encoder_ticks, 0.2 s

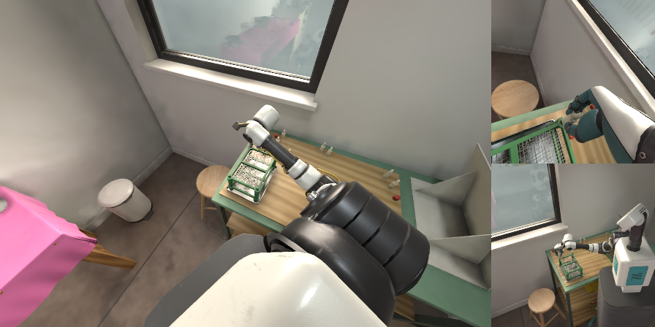R joints 7 40 109 22 -80 35, 467 -436 162, 0 1 -100, 91 -41 0, 12, tips 15 31 124, 24 58 125, 6 59 125, -10 43 56, -22 42 51. Torso joints 409. Base. Head -40 52. Camera 53 -54 705, 47 -40 -79, -64 -77 0
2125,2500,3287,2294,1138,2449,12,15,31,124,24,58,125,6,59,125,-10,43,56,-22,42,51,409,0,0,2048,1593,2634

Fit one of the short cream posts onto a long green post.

2120,2494,3281,2287,1151,2448,0,16,43,121,22,50,123,6,54,123,-10,43,55,-21,41,52,409,0,0,2048,1593,2634
